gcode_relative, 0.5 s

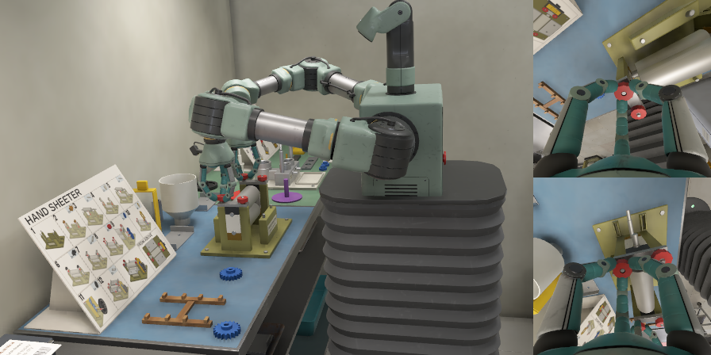R 504 -256 170, -1 -1 -100, -72 69 0, 22, tips 0 -18 145, 16 9 146, -17 10 146. L 506 -54 170, 0 -1 -100, 3 -100 1, 22, tips 0 20 146, 14 -7 146, -17 -11 146. Base. Camera -51 1418 669, 27 -92 -28, -96 -26 -7

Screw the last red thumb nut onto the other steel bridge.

T1 G91 G1 X-0.7 Y0.3 Z-0.1 A0.0 B0.2 C-58.5 S7.0
T2 G91 G1 X-0.6 Y-3.0 Z-0.1 A-0.1 B0.0 C-58.4 S6.6
